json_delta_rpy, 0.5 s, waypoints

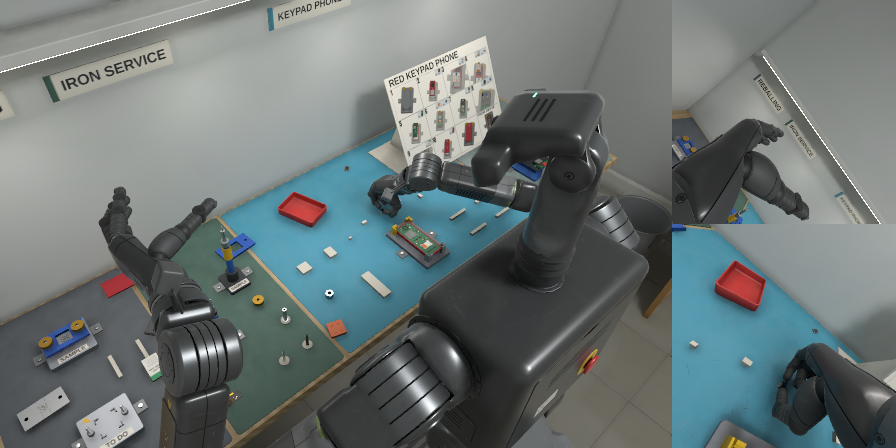R 527 -247 806, 0 0 -100, 100 3 0, 5, tips 18 33 107, 18 61 108, 6 43 74, -10 40 66, -21 39 59. L 361 340 1299, 70 -71 7, -72 -70 0, 96, tips 15 12 123, 21 -106 124, 4 -106 125, -13 -107 122, -28 -104 102. Base. Camera -148 469 1743, 54 -45 -71, -63 -78 1

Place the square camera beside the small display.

{"right": {"position": {"x": -0.1, "y": 1.2, "z": 0.2}, "grip": 0.00, "thumb": {"thumb_x": 0.0, "thumb_y": 5.0, "thumb_z": 0.0}, "index": {"index_x": 1.0, "index_y": -5.0, "index_z": 0.0}, "middle": {"middle_x": 0.0, "middle_y": 0.2, "middle_z": 0.6}, "ring": {"ring_x": 0.0, "ring_y": 0.0, "ring_z": -0.4}, "little": {"little_x": 0.1, "little_y": -0.1, "little_z": -0.6}}, "left": {"position": {"x": -0.1, "y": -0.2, "z": 0.1}, "rotation": {"roll": 0.0, "pitch": 0.0, "yaw": 0.2}}, "base": {"forward": -0.3, "left": 0.3, "turn_left": 0.0}}
